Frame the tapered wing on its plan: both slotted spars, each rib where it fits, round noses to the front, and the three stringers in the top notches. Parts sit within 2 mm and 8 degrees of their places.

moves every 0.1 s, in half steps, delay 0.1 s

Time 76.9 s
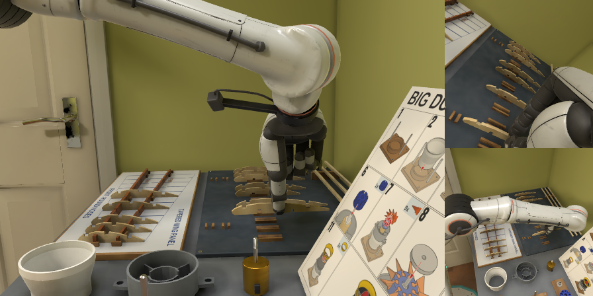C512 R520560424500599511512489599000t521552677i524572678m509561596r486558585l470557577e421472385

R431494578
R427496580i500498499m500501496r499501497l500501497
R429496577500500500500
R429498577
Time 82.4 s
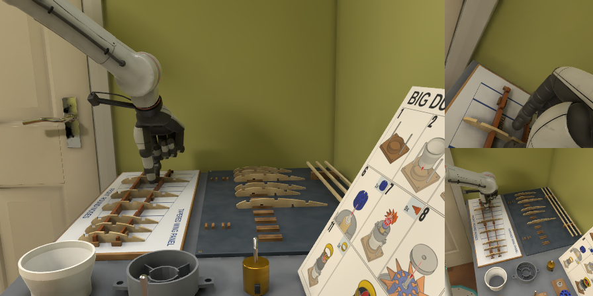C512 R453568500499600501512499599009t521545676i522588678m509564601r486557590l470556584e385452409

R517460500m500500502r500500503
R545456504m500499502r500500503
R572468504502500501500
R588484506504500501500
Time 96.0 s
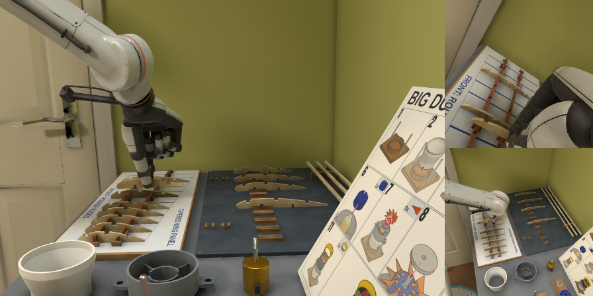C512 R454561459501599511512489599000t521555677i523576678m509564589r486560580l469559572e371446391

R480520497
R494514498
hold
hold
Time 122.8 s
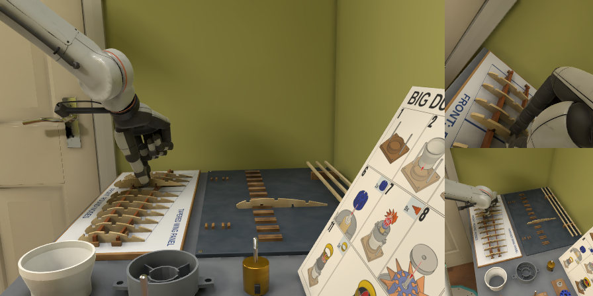C512 R452566479515598510510489599000t521554676i523575679m509563596r486559585l469557577e372446395

R498510499
R500508497
R500508497
R500508497
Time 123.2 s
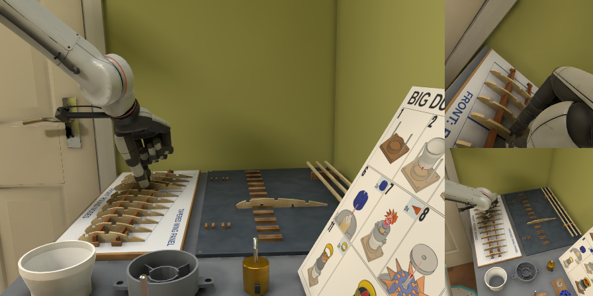C512 R452568479515598510510489599000t521554676i523575679m509563596r486559586l470557577e373447396

R498508499
hold
hold
hold
Rt501503499i501498499
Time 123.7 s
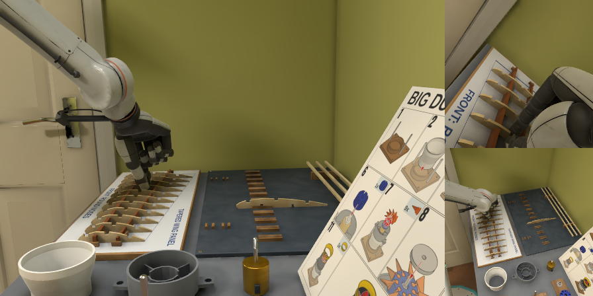C512 R452569479515598510510489599000t521554676i523575679m509563596r486559586l470557577e374447396

Rt500501500i500499500
Rt500499500i500501500
Rt500498500i500501500
Rt500497500i500502500
Rt500496500i499503500
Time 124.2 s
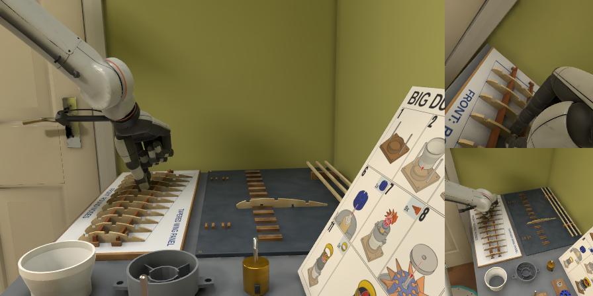C512 R452569479515598510510489599000t521553676i523577679m509563596r486559586l470557577e374447396

Rt500491500i498510499m500500503r500499502l500499502
Rt501489500i499510499m500498505r500498504l501498504
Rt501489501m500498505r500498505l501498504
Rt501491501m500499505r500498504l501499503
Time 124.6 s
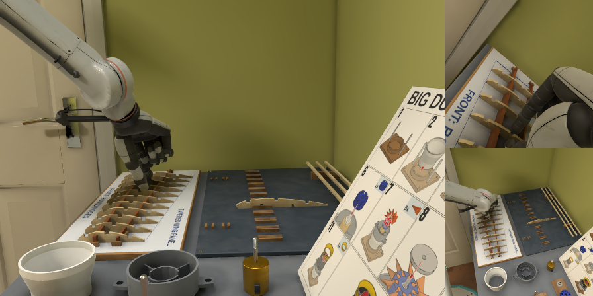C512 R452569479515598510510489599007t521545676i522586678m509562600r486558588l470556580e374447396

R500494497i499501500r500500503l500500503
R500478497m500501503r500500503
R510462493l500500502
R535454484t499501500
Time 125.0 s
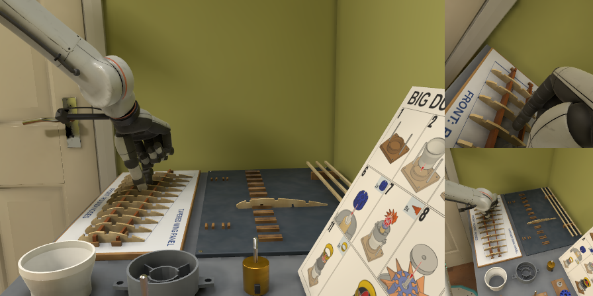C512 R452566479515598510510489599015t522539677i522588678m509561605r486557593l469555584e372446395

R562462474500500503500t499506500
R581480466501500506500t500507500
R592494462501500506500
R597498458500500507500t500503500
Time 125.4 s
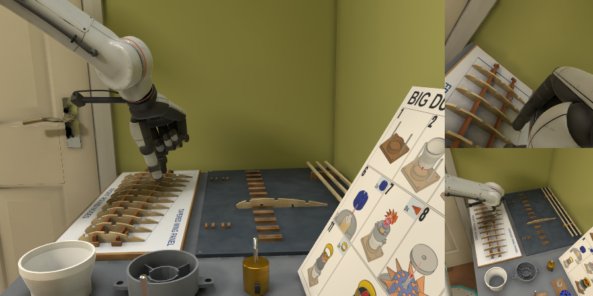C512 R466560473512599511510488599009t521544677i522588678m509562605r486557593l469555584e381449397

R594498458500502507500
R594498458501502506500
R593500460499500504500
R593498460499500504500
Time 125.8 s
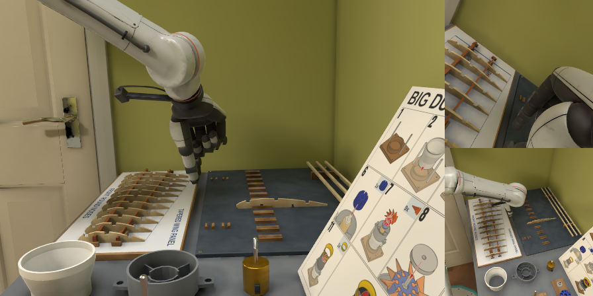C512 R487560464507599511510489599007t521546677i522588678m509562605r486557593l469555584e398455398

R593498460501502506500
R593498460501502506500
R593500460
R590500460500500503500
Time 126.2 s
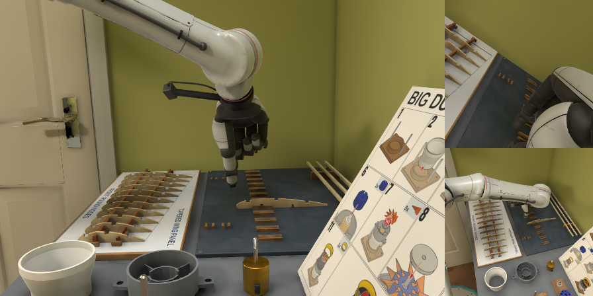C512 R508560456501599511511489599007t521546677i522588678m509562605r486557593l469555584e415467397

R583502463
R567510471500502500500
R546516479
R521520489
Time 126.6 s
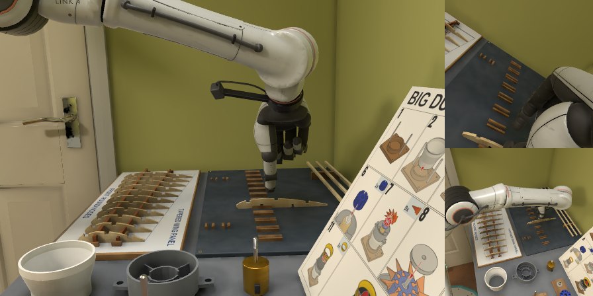C512 R525562449499599511512489599007t521546677i522588678m509562605r486557593l469555584e428480395

R505518496
R500508500
hold
hold
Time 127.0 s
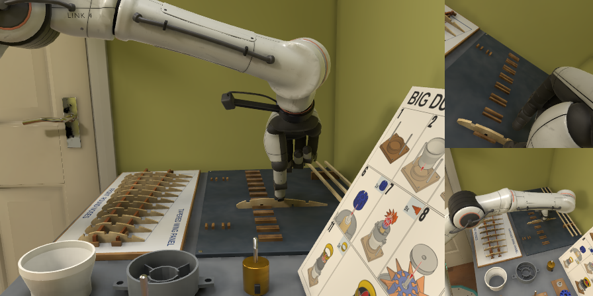C512 R527565448500599511512489599007t521546677i522588678m509562605r486557593l469555584e428481395

R497498500
hold
hold
R497498500
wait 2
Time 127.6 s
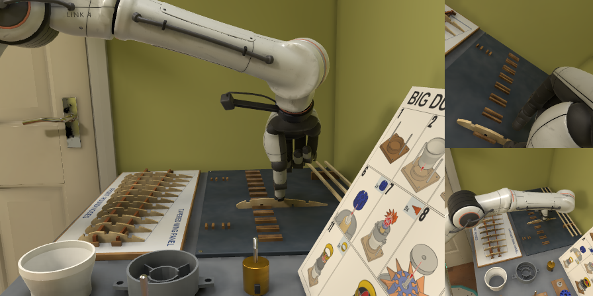C512 R527565448500599511512489599007t521546677i522588678m509562605r486557593l469555584e428481395

hold
R498510499t500505500i500497500
R498522499i500496500
R498524499t500505500
R498516499t500505500i501496500
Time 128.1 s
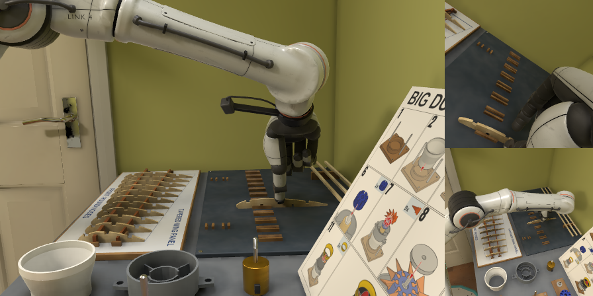C512 R527568448500599511512489599002t521550677i522585678m509562605r486557593l469555584e429482395

Rt500505500i501496500
Rt500505500i501496500
Rt500505500i500496500
Rt500505500i500496500
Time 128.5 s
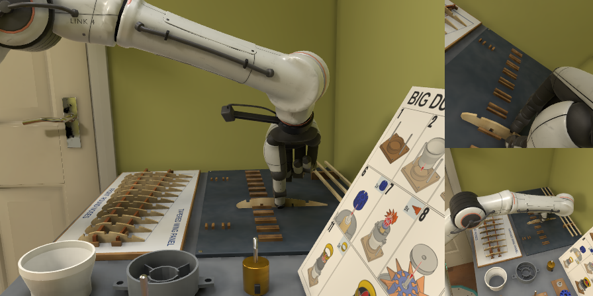C512 R527570448500599511512489599000t522555677i523580678m509562605r486557593l469555584e429482395

Rt500502499i500499500
R497496500t500505498i501496498m500500498r500501498l501501499
R497486500t500508497i501493497m500499495r500500496l501501496
R496470502r500500496
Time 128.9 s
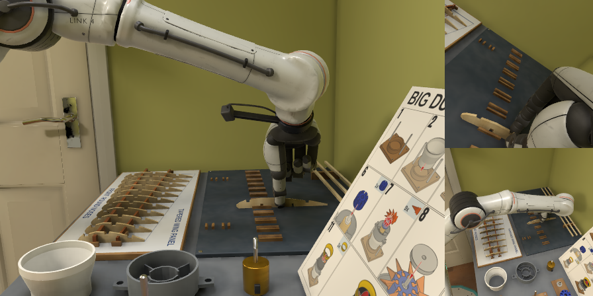C512 R527569448500599511512489599000t521556677i523579678m509562604r486557592l470555584e429482395

R484454511m500500495r500500496l501501496
R468452526m500500495r500500496l501501496
R449466547r500501496
R434484563m500500496r500501496l500501497
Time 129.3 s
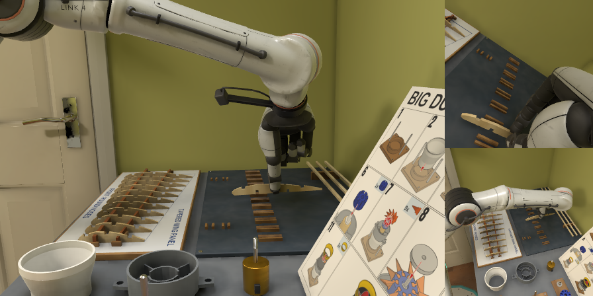C512 R522561453500599511512489599000t521557677i523578677m509562597r486557587l470557578e423474397

R427494570t501508498m500500496r500501496l500501497
R424496570
R425496569m500500496r499501496l500501497
R425498569
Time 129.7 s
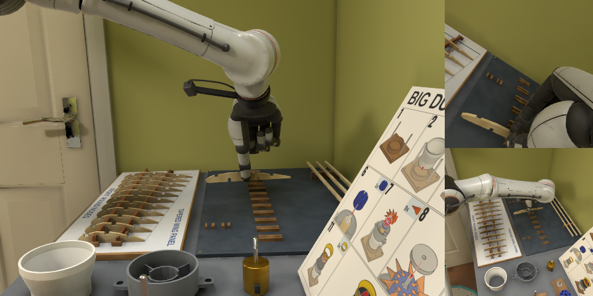C512 R506560468500599510512490599000t521557677i523578677m509562593r486558583l470558575e412465402

R425498569m500501497r499502498l500501498
R426498567
R426496567m500502498r500502499
R425496569
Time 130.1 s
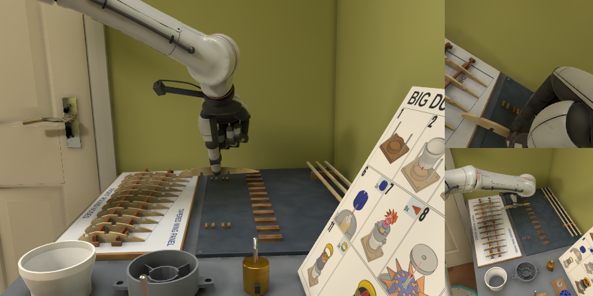C512 R490560484500599510512490599000t521558677i523578678m510563590r485560580l469559572e402460406

R426498567
R426498567
R426496567
R429496567
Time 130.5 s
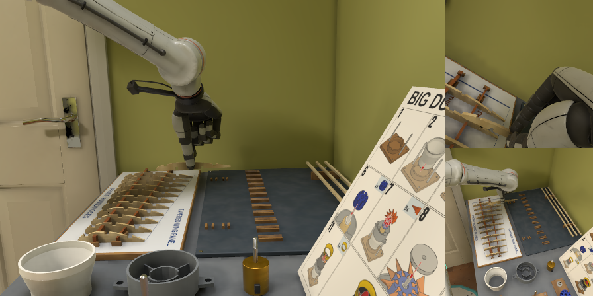C512 R474560499500599510512490599000t521558677i523578678m510564589r486561580l469559572e394456410

R426498567
R428498566
R439502554
R455508539
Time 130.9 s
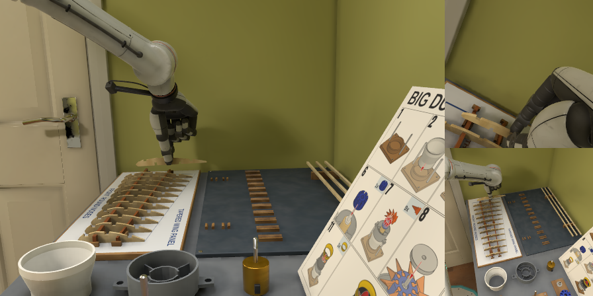C512 R458560514500600510512490599000t521558677i523578678m510564589r486561580l469559572e388455414

R473514522
R487516510
R496510502
hold
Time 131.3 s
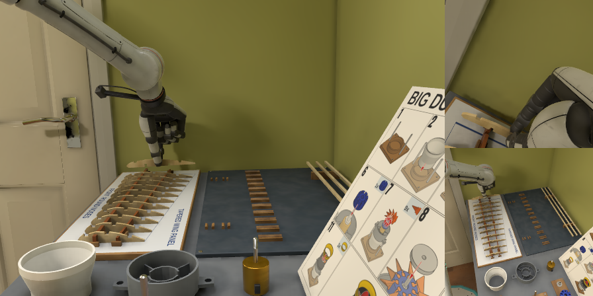C512 R453564519500599510512490599000t521558677i523578678m510564589r486561580l469559572e388455416

hold
hold
R500498497
hold
R501498496
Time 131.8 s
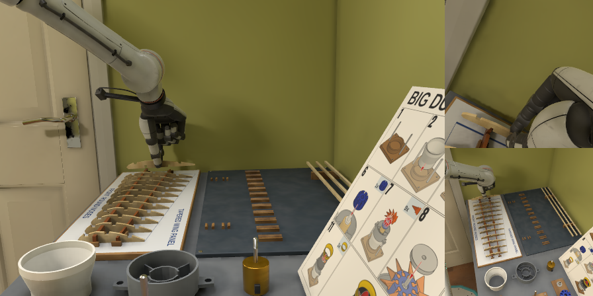C512 R453564519500599511512489599000t521558677i523578678m510564589r486561580l469559572e388456416

hold
hold
hold
R498498496499500502500
R499502494499500504500
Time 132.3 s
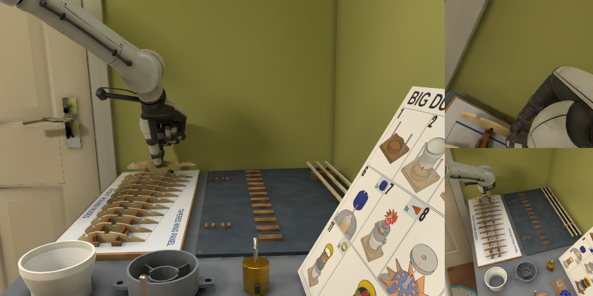C512 R454564518499599510512490599000t521558677i523578678m510564589r486561580l469559572e388456416

R499504494498500506500
R501508496
R500508497
R498508499
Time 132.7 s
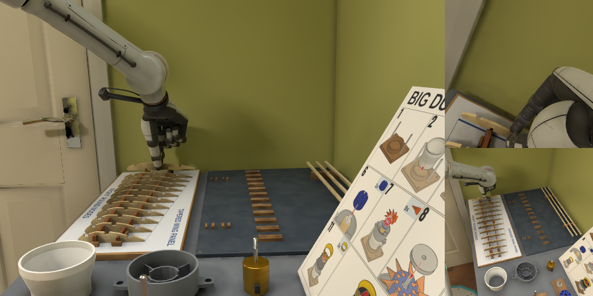C512 R454566518497600509512491599000t521558677i523578678m510564589r486561580l469559572e390457416

R498508499
R497508498
R498508496
R500508497
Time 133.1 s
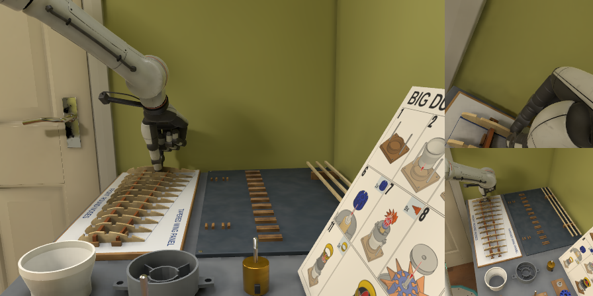C512 R454568518497600509512491599000t521558677i523578678m510564589r486561580l469559572e390457417

R500506497
R498502499
hold
hold
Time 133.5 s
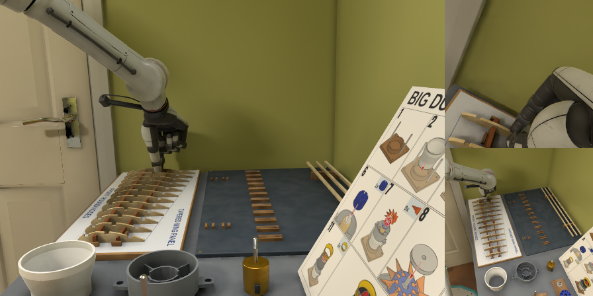C512 R454569518497600509512491599000t521558677i523578677m510564589r486561580l469559572e391457417

Rt501504499i500497500
Rt500501500i500499500
Rt500499500i500501500
Rt500498500i500501499
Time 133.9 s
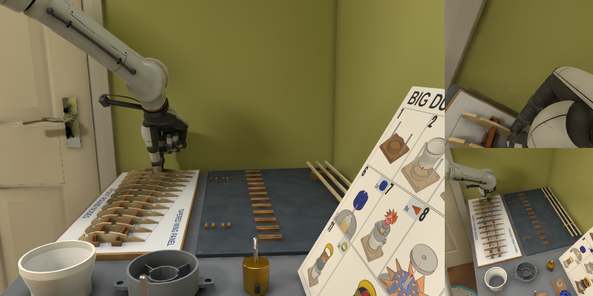C512 R454569518497600509512491599000t521557677i523579678m510564589r486561580l469559572e391457417

Rt500498500i500502500
Rt500497500i499503500
Rt500488499i499509500m500498506r500499502l501498504
Rt500487499i499508500m500499506r500497509l500498505
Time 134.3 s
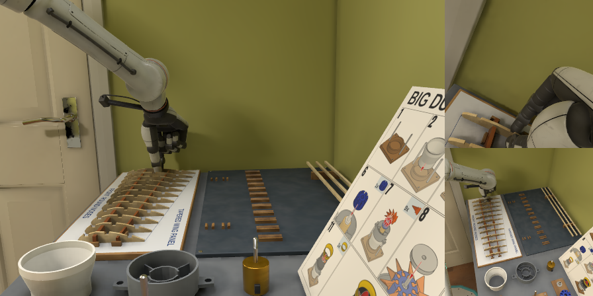C512 R454569518497600509512491599000t521553677i522583678m510564590r486560580l469559573e391457417

Rt500488499i499505500m499498511l501498508
Rt501493500i500500501m499500506r500499504l501499506
R500494497m499501506r500500503l500500504
R498488496m500500503r500500503l500500502
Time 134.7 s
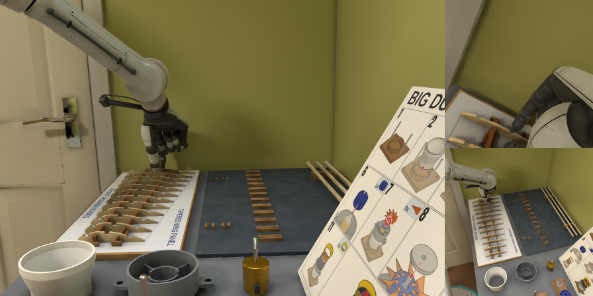C512 R454569518497600509512491599010t522544675i522588679m509562600r486558588l469556581e391457417

R498480496m500500503r500499504l500500503
R500474497t499498501m500500503r500500503
R498468499t499501501m500500503r500500503
R498462499t500504501l501499501
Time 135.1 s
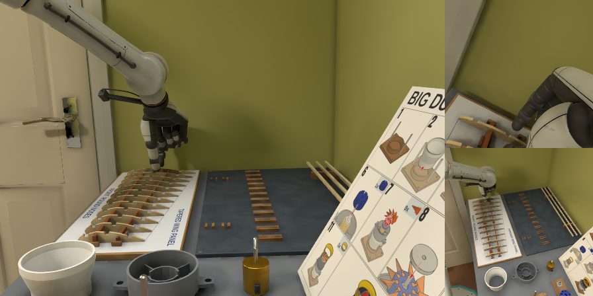C512 R454564518497600509512491599012t521541677i522587679m509562604r486557593l469556584e389456416

R498468499t500505500
hold
hold
hold
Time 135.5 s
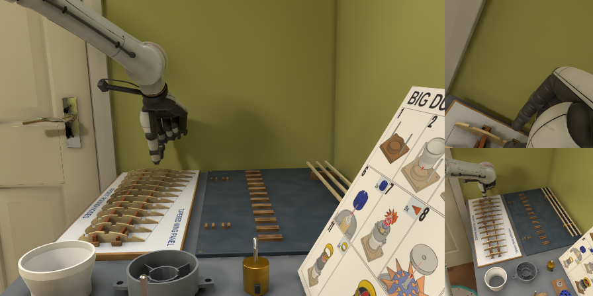C512 R454560518497600509512491599008t521545677i522587679m509562605r486557594l470555585e388455415

hold
Rt500499500i499503500
Rt499486503i498518503
Rt499464503i498540502
Rt500453501i498551499
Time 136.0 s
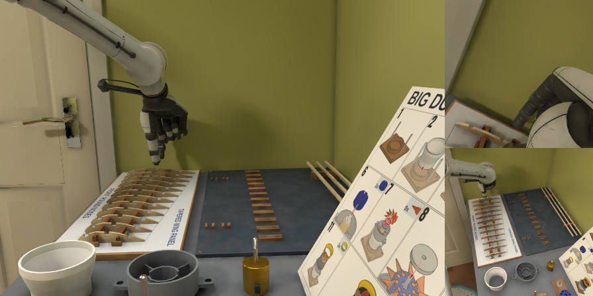C512 R454560518497600509512491599032t521530680i521606682m509562605r486557594l470555585e388455415

Rt501455496i501539496
Rt501472495i502522495
hold
hold
